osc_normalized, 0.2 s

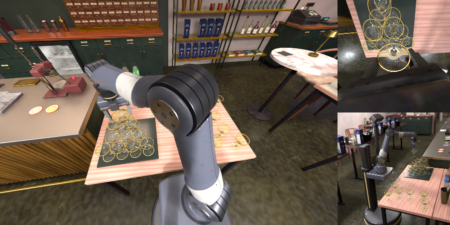R 407 330 354, 0 0 -100, 24 -97 0, 82. Base. Head -7 48. Camera 19 145 777, 66 -8 -74, -12 -99 0

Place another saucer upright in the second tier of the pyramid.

[-0.054, 0.160, -0.044, -0.011, 0.000, -0.031, -0.45, 0.000, 0.000, 0.000, 0.000, 0.000]
